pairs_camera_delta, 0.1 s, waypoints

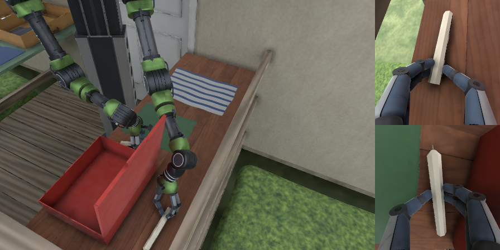R -225 96 1186, 10 80 59, -18 60 -78, 19, tips 0 -18 144, 12 18 146, -12 18 146. L -84 348 965, -4 100 9, -90 -8 44, 16, tips 0 17 144, 12 -14 146, -12 -19 146. Base. Camera 973, 4 -68 -73

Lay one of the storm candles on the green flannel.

R: position x=-2 y=-29 z=-7 rotation rx=+1.7 ry=-4.9 rz=-15.6 grip=-15 thumb thumb_x=+0 thumb_y=+11 thumb_z=-5 index index_x=+0 index_y=-10 index_z=-3 middle middle_x=+0 middle_y=-9 middle_z=-3 | L: position x=+8 y=-27 z=-5 rotation rx=-3.3 ry=+9.1 rz=+5.8 grip=-14 thumb thumb_x=+0 thumb_y=-7 thumb_z=-2 index index_x=+0 index_y=+3 index_z=-2 middle middle_x=+0 middle_y=+9 middle_z=-3 | base forward=+0 left=+0 turn_left=+0.0
